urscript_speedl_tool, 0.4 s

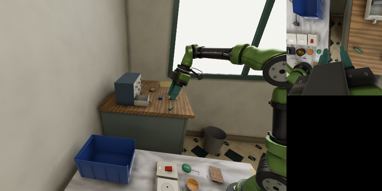R 145 255 558, -32 95 -4, -9 1 100, 33. Camera 405, 0 42 91, 100 0 0

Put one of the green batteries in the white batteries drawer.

speedl(in_tool([-0.129, 0.190, 0.037, 0.39, 0.31, -0.92]), a=5)
rq_move(164)
